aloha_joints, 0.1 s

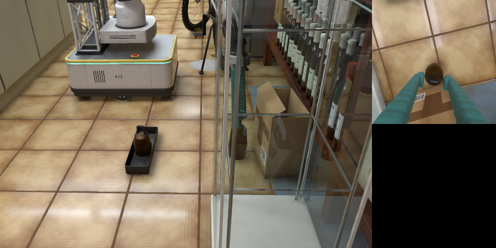R joints 54 58 82 4 36 -37, 679 -809 205, 8 -3 -100, 34 94 0, 66. Torso joints 20. Camera 516 -2181 1009, -5 85 -52, 100 5 -2
[0.936, 1.010, 1.432, 0.078, 0.632, -0.649, 0.35, 0.020]

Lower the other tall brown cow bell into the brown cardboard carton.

[0.936, 1.009, 1.432, 0.078, 0.633, -0.649, 0.14, 0.020]
